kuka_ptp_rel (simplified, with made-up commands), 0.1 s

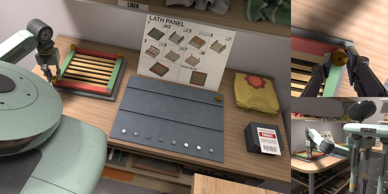R joints -94 107 69 111 67 102 136, 568 239 881, 0 0 -100, -36 93 0, 27. Torso joints 503. Base. Camera -45 -306 1682, 62 12 -77, 28 -96 8

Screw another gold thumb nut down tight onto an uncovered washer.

PTP_REL {A1 0.17, A2 -0.52, A3 -0.31, A4 0.08, A5 0.33, A6 0.45, A7 3.09}
GRIP(37.3)
